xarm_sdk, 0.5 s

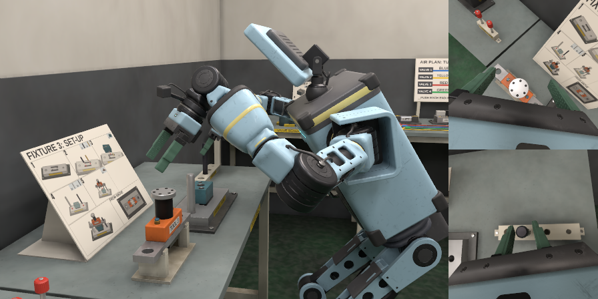R 513 -284 116, 56 -3 -83, -3 -100 1, 36. L 578 424 254, 59 20 -78, 33 -94 1, 110. Base. Camera 411 1386 490, 1 -98 -22, -100 -1 -1
right.set_servo_cartesian([513.2, -284.3, 116.0, 179.0, -33.9, -1.4])
right.set_gripper_position(280)
left.set_servo_cartesian([577.6, 423.6, 254.0, 179.4, -38.4, 19.6])
left.set_gripper_position(850)
base.move(0.0, 0.0, 0.0)

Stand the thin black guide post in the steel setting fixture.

right.set_servo_cartesian([512.9, -284.7, 125.0, 179.0, -33.9, -1.4])
right.set_gripper_position(66)
left.set_servo_cartesian([577.4, 423.4, 253.7, 179.4, -38.4, 19.6])
base.move(-0.1, 0.1, 0.0)
